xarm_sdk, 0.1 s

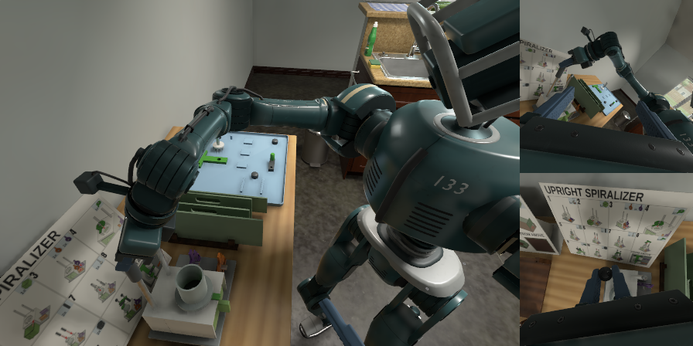R 624 -122 311, 49 -15 -86, -28 -96 1, 21. L 483 135 423, -7 -99 -10, -91 2 42, 110. Base. Camera 537 190 715, -35 -66 -66, -89 46 1
right.set_servo_cartesian([623.7, -122.1, 311.0, 179.4, -31.1, -16.2])
right.set_gripper_position(160)
left.set_servo_cartesian([483.2, 134.6, 422.8, 103.7, -64.7, -16.2])
left.set_gripper_position(850)
base.move(0.0, 0.0, 0.0)

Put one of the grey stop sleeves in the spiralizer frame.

right.set_servo_cartesian([623.6, -122.1, 305.8, 179.4, -31.1, -16.1])
right.set_gripper_position(11)
left.set_servo_cartesian([483.2, 134.6, 422.9, 103.7, -64.7, -16.2])
base.move(0.0, 0.1, 0.0)
